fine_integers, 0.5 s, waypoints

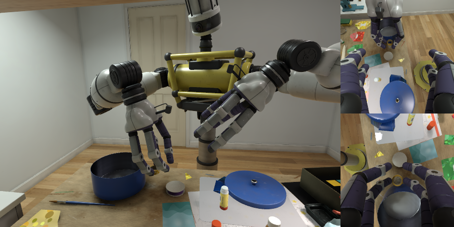R 674 80 94, -10 32 -94, 96 29 0, 33, tips 29 -29 235, 29 30 234, -29 32 236, -29 -32 236. L 570 225 226, 22 -69 -69, -95 -30 0, 202, tips 30 117 234, 29 -117 235, -29 -117 235, -29 117 235. Camera 1173 451 430, -82 -53 -24, -54 84 -2
67383,7968,9383,-16968,-23003,-2902,3318,2947,-2924,23469,2948,2955,23436,-2948,3214,23589,-2948,-3180,23608,57032,22456,22562,20424,-14932,8757,20170,2988,11652,23434,2948,-11692,23482,-2948,-11670,23456,-2948,11688,23475

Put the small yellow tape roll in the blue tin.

70307,1528,15383,-17660,-23929,-1749,3338,2947,-2996,23454,2948,2965,23490,-2948,2600,23277,-2948,-2560,23344,56976,22506,22500,20428,-14930,8766,20159,2989,11652,23430,2948,-11669,23486,-2948,-11643,23499,-2948,11608,23500
